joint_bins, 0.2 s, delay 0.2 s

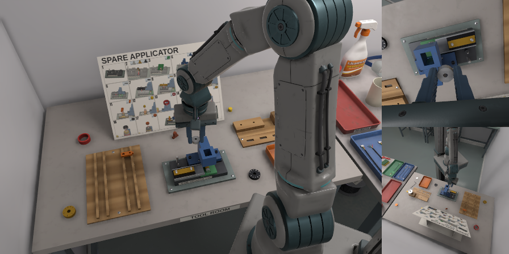R joints 53 13 24 129 -9 40 -144, 373 -193 982, 0 -1 -100, 86 51 0, 23. Torso joints 539. Base. Camera 102 371 1677, 31 -62 -72, -90 -43 -2

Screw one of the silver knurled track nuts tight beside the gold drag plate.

118 143 120 131 111 112 135 2 128 128 128 128
